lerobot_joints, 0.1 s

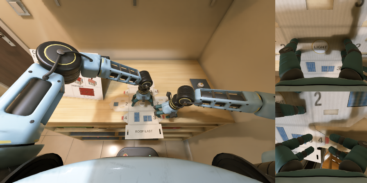R joints 81 63 -107 130 -105 60 -21, 340 -146 17, 1 25 -97, 0 -97 -25, 35, tips 19 -26 110, 19 26 110, -19 26 110, -19 -26 110. L joints 101 1 -124 86 -75 58 -12, 426 -33 13, 0 0 -100, 1 -100 0, 112, tips 18 66 131, 19 -66 131, -19 -66 131, -19 66 130. Torso joints 664. Base. Head 0 54. Camera 123 0 555, 59 0 -81, 0 -100 0
{"right_j1.pos": 81.3, "right_j2.pos": 62.7, "right_j3.pos": -106.8, "right_j4.pos": 130.3, "right_j5.pos": -104.7, "right_j6.pos": 60.3, "right_j7.pos": -21.1, "right_grip.pos": 31, "right_thumb_x.pos": 18.6, "right_thumb_y.pos": -25.7, "right_thumb_z.pos": 110.2, "right_index_x.pos": 18.6, "right_index_y.pos": 25.6, "right_index_z.pos": 109.9, "right_middle_x.pos": -18.6, "right_middle_y.pos": 25.9, "right_middle_z.pos": 110.2, "right_ring_x.pos": -18.6, "right_ring_y.pos": -25.7, "right_ring_z.pos": 110.4, "left_j1.pos": 100.6, "left_j2.pos": 1.0, "left_j3.pos": -123.5, "left_j4.pos": 86.0, "left_j5.pos": -75.1, "left_j6.pos": 58.3, "left_j7.pos": -11.9, "left_grip.pos": 100, "left_thumb_x.pos": 18.3, "left_thumb_y.pos": 65.8, "left_thumb_z.pos": 131.1, "left_index_x.pos": 18.6, "left_index_y.pos": -66.1, "left_index_z.pos": 131.0, "left_middle_x.pos": -18.6, "left_middle_y.pos": -66.1, "left_middle_z.pos": 131.0, "left_ring_x.pos": -18.6, "left_ring_y.pos": 65.9, "left_ring_z.pos": 130.4, "t1.pos": 664.1, "forward.pos": 0.0, "left.pos": 0.0, "turn_left.pos": 0.0, "pan.pos": 0.0, "tilt.pos": 53.9}

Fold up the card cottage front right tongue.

{"right_j1.pos": 79.9, "right_j2.pos": 65.6, "right_j3.pos": -108.1, "right_j4.pos": 135.0, "right_j5.pos": -107.9, "right_j6.pos": 60.2, "right_j7.pos": -18.7, "right_grip.pos": 32, "right_thumb_x.pos": 18.6, "right_thumb_y.pos": -25.5, "right_thumb_z.pos": 110.3, "right_index_x.pos": 18.6, "right_index_y.pos": 26.5, "right_index_z.pos": 109.8, "right_middle_x.pos": -18.6, "right_middle_y.pos": 25.8, "right_middle_z.pos": 110.1, "right_ring_x.pos": -18.6, "right_ring_y.pos": -25.9, "right_ring_z.pos": 110.5, "left_j1.pos": 99.5, "left_j2.pos": 0.7, "left_j3.pos": -123.9, "left_j4.pos": 85.1, "left_j5.pos": -75.3, "left_j6.pos": 57.7, "left_j7.pos": -12.8, "left_grip.pos": 90, "left_thumb_x.pos": 18.6, "left_thumb_y.pos": 65.3, "left_thumb_z.pos": 131.3, "left_index_x.pos": 18.6, "left_index_y.pos": -58.8, "left_index_z.pos": 133.8, "left_middle_x.pos": -18.6, "left_middle_y.pos": -59.9, "left_middle_z.pos": 133.1, "left_ring_x.pos": -18.6, "left_ring_y.pos": 63.2, "left_ring_z.pos": 131.3, "t1.pos": 663.4, "forward.pos": 0.0, "left.pos": 0.1, "turn_left.pos": 0.0, "pan.pos": -0.1, "tilt.pos": 53.9}
